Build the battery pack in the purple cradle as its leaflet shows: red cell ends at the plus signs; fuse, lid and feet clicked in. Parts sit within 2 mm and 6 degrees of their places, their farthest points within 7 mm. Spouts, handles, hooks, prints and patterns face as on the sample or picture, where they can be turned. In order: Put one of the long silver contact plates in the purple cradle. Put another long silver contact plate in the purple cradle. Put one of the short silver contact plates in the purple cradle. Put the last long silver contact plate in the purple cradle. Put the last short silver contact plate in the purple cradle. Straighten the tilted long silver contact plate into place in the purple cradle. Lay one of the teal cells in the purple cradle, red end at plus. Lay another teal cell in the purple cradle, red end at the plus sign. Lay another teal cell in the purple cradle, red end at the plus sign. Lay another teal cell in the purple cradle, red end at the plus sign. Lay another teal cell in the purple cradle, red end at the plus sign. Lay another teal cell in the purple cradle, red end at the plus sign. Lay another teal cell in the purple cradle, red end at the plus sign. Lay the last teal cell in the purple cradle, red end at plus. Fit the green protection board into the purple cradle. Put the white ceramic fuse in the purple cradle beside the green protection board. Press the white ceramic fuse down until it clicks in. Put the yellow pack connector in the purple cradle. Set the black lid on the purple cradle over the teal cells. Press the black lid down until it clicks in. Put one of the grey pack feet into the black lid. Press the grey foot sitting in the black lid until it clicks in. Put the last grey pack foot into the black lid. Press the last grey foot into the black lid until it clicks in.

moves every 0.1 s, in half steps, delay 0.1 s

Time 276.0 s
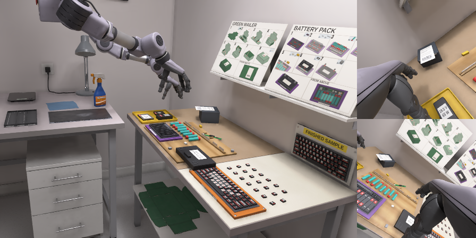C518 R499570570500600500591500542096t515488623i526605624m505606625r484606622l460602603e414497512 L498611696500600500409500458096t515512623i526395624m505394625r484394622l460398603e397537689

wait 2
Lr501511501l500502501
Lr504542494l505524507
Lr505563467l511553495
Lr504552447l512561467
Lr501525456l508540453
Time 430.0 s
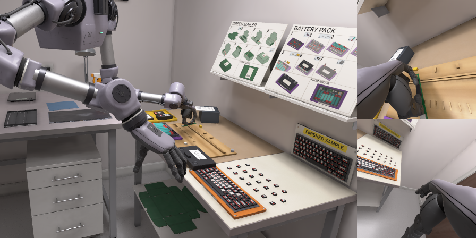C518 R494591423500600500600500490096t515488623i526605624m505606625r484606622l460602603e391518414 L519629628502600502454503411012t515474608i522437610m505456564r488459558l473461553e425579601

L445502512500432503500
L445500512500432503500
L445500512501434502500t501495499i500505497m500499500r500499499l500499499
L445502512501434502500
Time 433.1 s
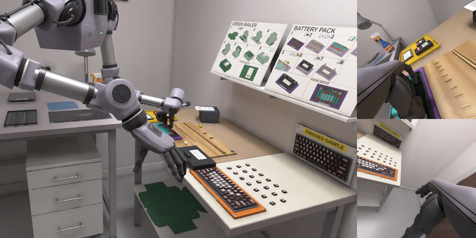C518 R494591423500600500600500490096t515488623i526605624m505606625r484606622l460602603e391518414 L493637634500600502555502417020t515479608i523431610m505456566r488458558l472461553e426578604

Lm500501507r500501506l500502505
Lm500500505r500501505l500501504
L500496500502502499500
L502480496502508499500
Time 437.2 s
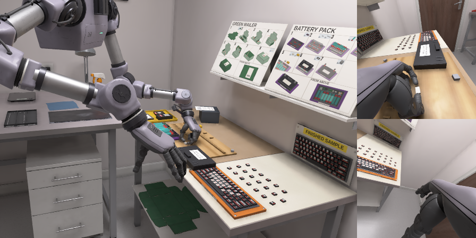C518 R494591423500600500600500490096t515488623i526605624m505606625r484606622l460602603e391518414 L518642589472593475426496567009t516471608i522437609m505457574r489460566l473462560e438576614

Li500504500
Lt500498500i500505500
Lt500497500i500505500
Lt500497500i500505500
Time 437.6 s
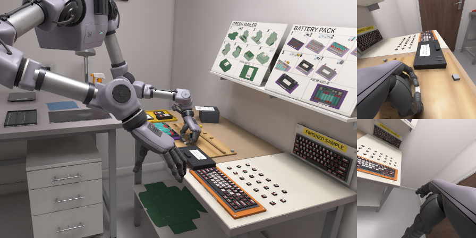C518 R494591423500600500600500490096t515488623i526605624m505606625r484606622l460602603e391518414 L519642589472593475426496567004t516468608i522442610m505457574r489460566l473462560e438576614

Lt500500499i500501499
Lt500497498i500503497m500500497r500500498l500500498
Lr500500497
Lt500495499i499504498m500500497l500500497
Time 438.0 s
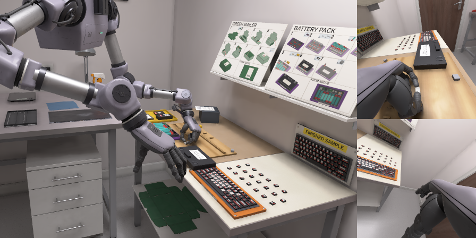C518 R494591423500600500600500490096t515488623i526605624m505606625r484606622l460602603e391518414 L519642589472593475426496567004t516468608i522443609m505456572r489460565l473462558e438576614

L500500500t500497500i500503499m500500497r500500497
L500494500m500500497r500500497l500500498
L500486500502502499500m500500497l500499498
L497474497508508491500r500499498
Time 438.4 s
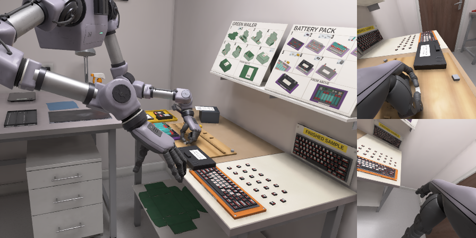C518 R494591423500600500600500490096t515488623i526605624m505606625r484606622l460602603e391518414 L518641590472593475426496567004t515468609i522443609m505456569r489460561l473462556e438576614

L495468494515514480500
L490474488521524469500
L487488487526530460500
L485498489526534453500
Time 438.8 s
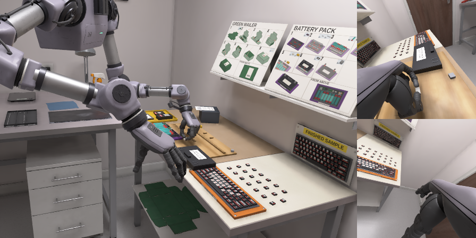C518 R494591423500600500600500490096t515488623i526605624m505606625r484606622l460602603e391518414 L518636588490599492437500578004t515468609i522443609m505456568r488459560l473461555e430578609

L483500488525534448500
L482502491522534448500
L484502490516534448500
L484504493512534446500
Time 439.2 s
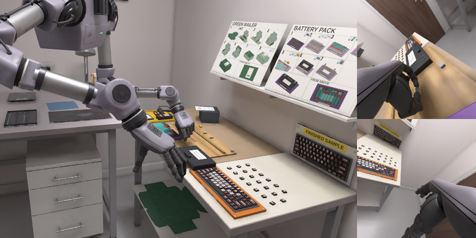C518 R494591423500600500600500490096t515488623i526605624m505606625r484606622l460602603e391518414 L515636587528596505460507592004t515468609i522443609m505456568r488459560l473461555e416579604

L482504494511534444500
L483506496506534445500
L486508496502532446500
L489516499500530453500t501496498i500504498m500500499l500500499
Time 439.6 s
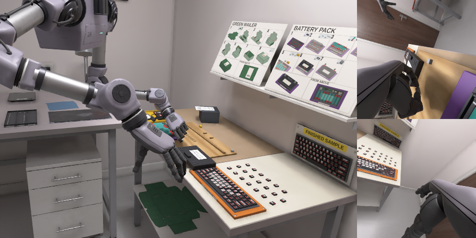C518 R494591423500600500600500490096t515488623i526605624m505606625r484606622l460602603e391518414 L514636585564577499487512598004t515468609i522443609m505456568r488459560l473461555e405578609

L492522499498524463500t501495498r500500499
L497518500499514477500m500499498r500499498l500499498
L498512501
L499508498t501496498
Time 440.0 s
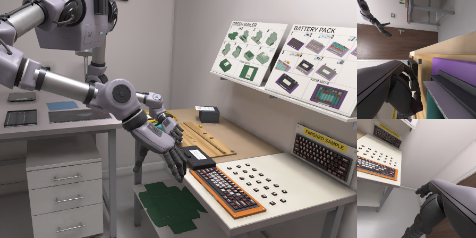C518 R494591423500600500600500490096t515488623i526605624m505606625r484606622l460602603e391518414 L513640585576564491501513599004t515468609i522443609m505456566r488458558l472461553e404578615

L502504499t501497499i500503499
Lm500501501r500501501l500501501
L500502500r500501502
Lm500501502
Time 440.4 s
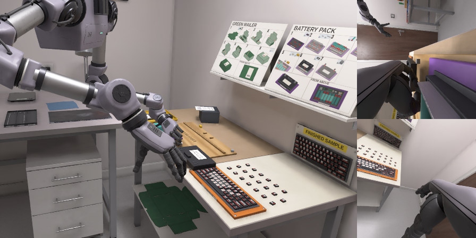C518 R494591423500600500600500490096t515488623i526605624m505606625r484606622l460602603e391518414 L513640585576564491501514599004t516468609i522443610m505456567r488459559l473461554e404578615

hold
Li500502499
Lt500499500i500501500m500500499
Lt500501500i500499500
hold
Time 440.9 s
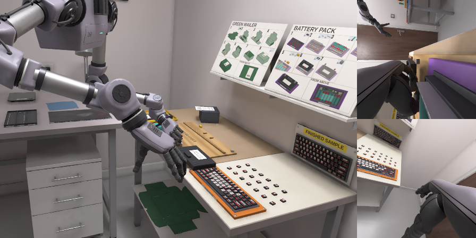C518 R494591423500600500600500490096t515488623i526605624m505606625r484606622l460602603e391518414 L513640585576564491501513599003t515468609i522443610m505457567r488459560l473461554e405578615

Lt500502500i500498500
Lt500504500i500495500m500500503r500501502l500500502
Lt500505500i501493500m500500505r500501504l500501504
Lt500503500m500500506r500501504l500501504
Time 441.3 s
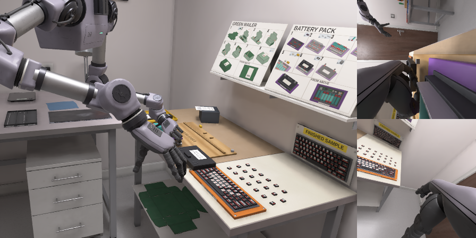C518 R494591423500600500600500490096t515488623i526605624m505606625r484606622l460602603e391518414 L513640585576564491501513599008t515471609i522440610m505457568r489459561l473462555e405578615

Lt500501500r500500504l500501503
Lm500500503l500500502
hold
hold
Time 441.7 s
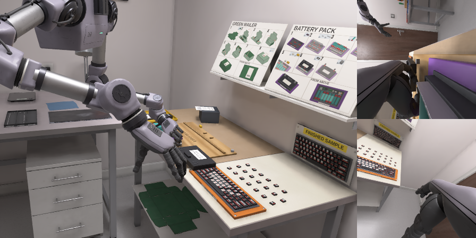C518 R494591423500600500600500490096t515488623i526605624m505606625r484606622l460602603e391518414 L513640585576564491501513599012t515473609i523435610m505457574r489460566l473462559e405578615

L500496500498500501500
L502480499500500513500
L503468500502500527500
L509470498504500549500
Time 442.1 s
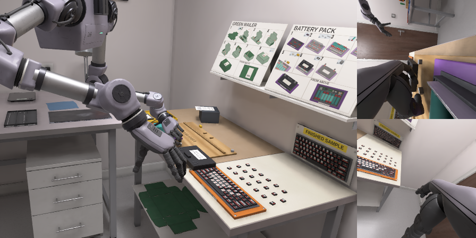C518 R493591423500600500600500490096t515488623i526605624m505606625r484606622l460602603e391518414 L513637585570571491500513599012t515473609i523435610m505457574r489460566l473462559e405578614

L511482501508500569500
L516488500508500579500
L514496501510498580500
L510502499507500567500
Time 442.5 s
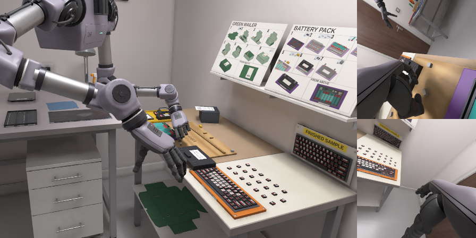C518 R494591423500600500600500490096t515488623i526605624m505606625r484606622l460602603e391518414 L513636585525597495494506600012t515473609i523435610m505457574r489460566l473462559e424579609

L509506498505500553500
L504506499503500529500
L499502498502500512500
L497502500
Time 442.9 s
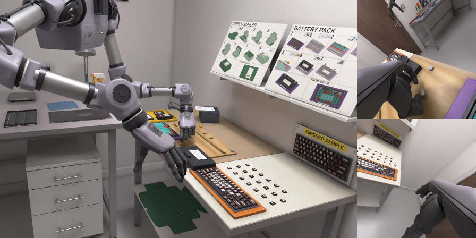C518 R494591423500600500600500490096t515488623i526605624m505606625r484606622l460602603e391518414 L513637585500600498493502600012t515473609i523435610m505457574r489460566l473462559e436577607

hold
hold
hold
hold
L497510500499504498500
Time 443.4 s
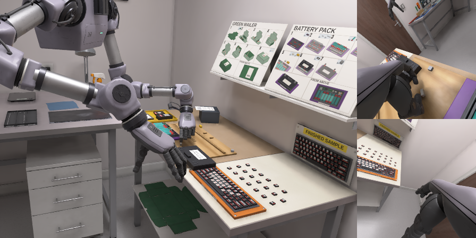C518 R494591423500600500600500490096t515488623i526605624m505606625r484606622l460602603e391518414 L513637585500600498493502600012t515473609i523435610m505457574r489460566l473462559e437577607

L497518500497506500500
L497522500
L500518500500502500500
L499512498
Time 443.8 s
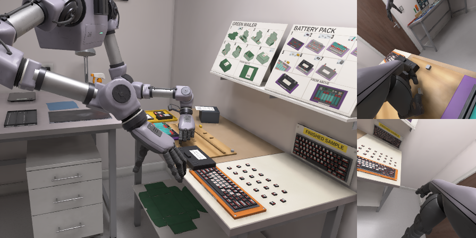C518 R494591423500600500600500490096t515488623i526605624m505606625r484606622l460602603e391518414 L513640585500600497496503600012t515473609i523435610m505457574r489460566l473462559e438576607

hold
hold
hold
Lt500496500i500504500
Lt500494500i499505500
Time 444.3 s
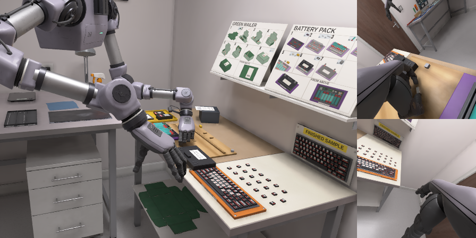C518 R494591423500600500600500490096t515488623i526605624m505606625r484606622l460602603e391518414 L513641585500600497496503600011t515472609i522436610m505457574r489460566l473462559e438576607

Lt500495500i499505500
Li499506500
Lt500498500i499506500
Li500503500
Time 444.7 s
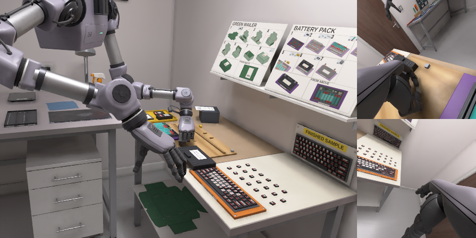C518 R494591423500600500600500490096t515488623i526605624m505606625r484606622l460602603e391518414 L513641585500600497496503600003t515468609i522442611m505457574r489460566l473462559e438576607

Lt500500499i500502498m500500499
Lt501498498i500504497m500500497r500500497l500500498
hold
Lt501495498i500505498m500500497r500500497l500500497
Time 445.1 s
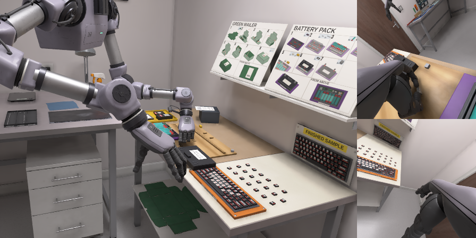C518 R494591423500600500600500490096t515488623i526605624m505606625r484606622l460602603e391518414 L513641585500600497496503600004t516468608i522443609m505457572r489460564l473462558e438576607

L498498501m500500497r500500497
L498492501m500500497l500500498
L500476503m500500497r500500497l500500498
L501458507500496500500
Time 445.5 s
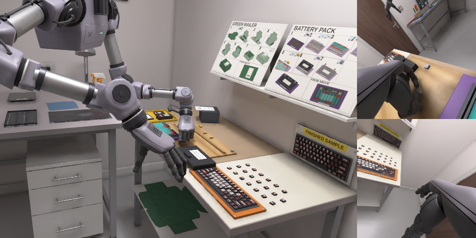C518 R494591423500600500600500490096t515488623i526605624m505606625r484606622l460602603e391518414 L513639585500600497496503600003t515468608i522443610m505457568r489460561l473462555e437577607

L495452525500488500500m500500497r500499497l500499498
L484456550500476500500
L475470573500466500500
L470486590500458500500m500499498r500499499l500499499
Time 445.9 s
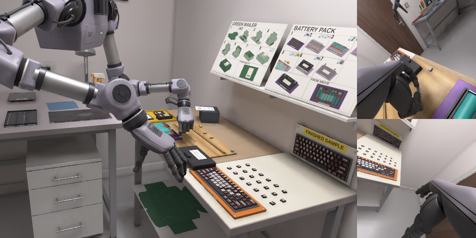C518 R494591423500600500600500491096t515488623i526605624m505606625r484606622l460602603e391518414 L510630594500600498481503598003t515468608i522443610m505457566r488459558l473461553e428578617

L470498595500456500500
L470500598500454500500
L474508584500460500500
L480520561500472500500
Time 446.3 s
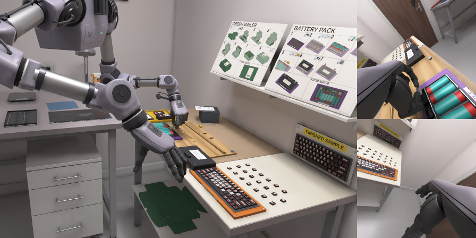C518 R493591423500600500600500491096t515488623i526605624m505606625r484606622l460602603e391518414 L504630614501600498451502587004t515468608i522443610m505456564r488458557l472461553e414573638

L490520535500484500500
L496512514500492500500
L500504503
hold
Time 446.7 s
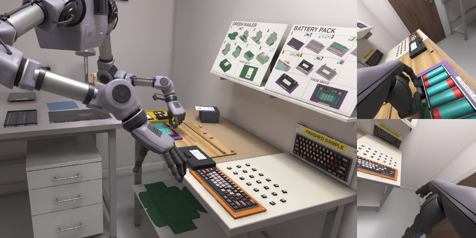C518 R494591423500600500600500490096t515488623i526605624m505606625r484606622l460602603e391518414 L502633619501600498444502583004t515468608i522443610m505456564r488458557l472461553e411571642

hold
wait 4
L501508502498502501500
L501518502498502504500
L503516500
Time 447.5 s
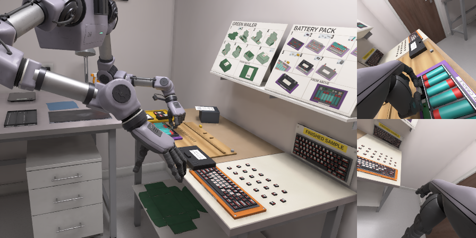C518 R494591423500600500600500490096t515488623i526605624m505606625r484606622l460602603e391518414 L502634619500600497445502583004t515468608i522443610m505456564r488458557l472461553e413572641

L502508496
L499504498
L500504500
Lt501495499i500502500l500500499
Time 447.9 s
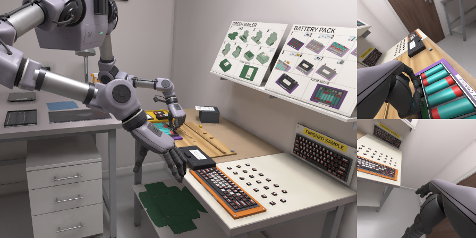C518 R494591423500600500600500491096t515488623i526605624m505606625r484606622l460602603e391518414 L503636619499600497445502583000t515467608i521447608m505456564r488458557l472461553e413572640

hold
hold
hold
hold
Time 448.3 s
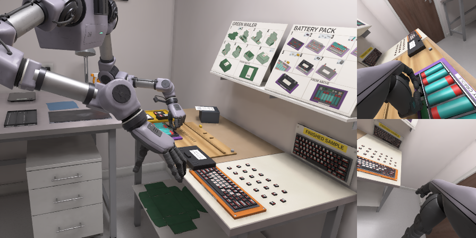C518 R493591423500600500600500490096t515488623i526605624m505606625r484606622l460602603e391518414 L503636619499600497445502583000t515466608i521449608m505456564r488458557l472461552e413572640

Lt500498499i500497500m500500502r500501502l500500502
Lt500501499i501492501m500500506r500501505l500501505
Lt500503500i501489502m500499507r500502508l501502506
Lt500503500m500500506l500502506
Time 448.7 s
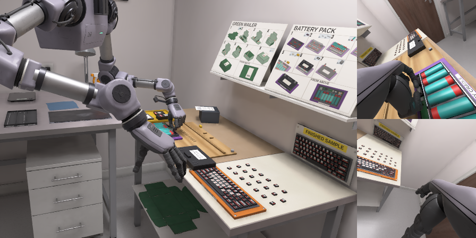C518 R494591423500600500600500490096t515488623i526605624m505606625r484606622l460602603e391518414 L503636619499600497445502583004t515468608i522442609m505456569r489459562l473462556e413572640

Lm500501505r500501504
Lt500502500l500500502
Lt500501500r500500501
hold
Lt500499500
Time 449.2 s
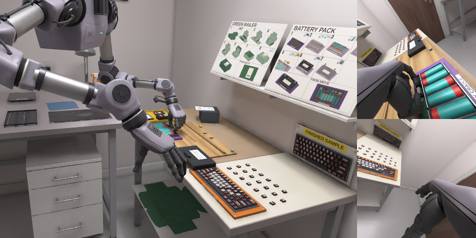C518 R494591423500600500600500490096t515488623i526605624m505606625r484606622l460602603e391518414 L503636618499600497445502583008t515470608i522438610m505457574r489460566l473463560e413572640

L500498500
L500492500
L500488500
L498492501
hold
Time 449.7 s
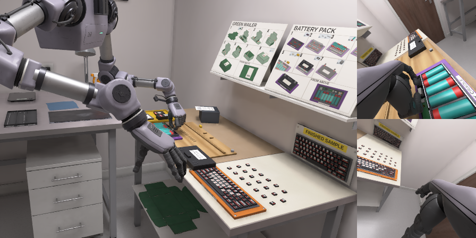C518 R494591423500600500600500490096t515488623i526605624m505606625r484606622l460602603e391518414 L503634619499600497445502583008t515470608i522438610m505457574r489460566l473463560e413572641

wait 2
Lt500497500i499504500
Lt500495500i499505500
Li499505500
Li499505499
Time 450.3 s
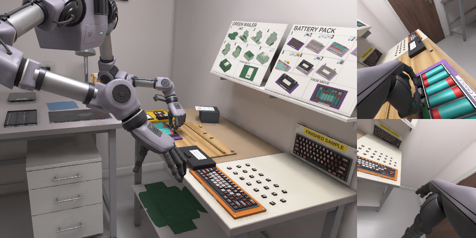C518 R494591423500600500600500490096t515488623i526605624m505606625r484606622l460602603e391518414 L503634619499600497445502583002t515466608i522442610m505457574r489460566l473463560e413572641

Lt500498500i499505500
Lt500498500i499505500
Lt500497500i499505500
Lt500496500
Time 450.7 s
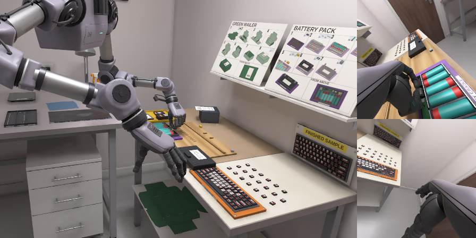C518 R494591423500600500600500490096t515488623i526605624m505606625r484606622l460602603e391518414 L503634619499600497445502583000t515464608i521447610m505457574r489460566l473463560e413572641

L500500500502500499500t500496500
L497502500504500499500t500496500
L494506499504500499500t500496500
L497512500t501498498i500503498r500500499l500500499
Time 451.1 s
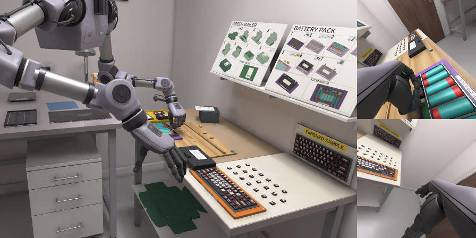C518 R494591423500600500600500490096t515488623i526605624m505606625r484606622l460602603e391518414 L502635619500600499445501583000t515460609i521449610m505457574r489460566l473463560e412572640

L498510501t501498498m500500497r500500497l500500498
Lt501497498i500505497l500500497
Lt501494497i499507496m500500497r500500497
Lt501492497i499508496m500500497r500500497l500500498
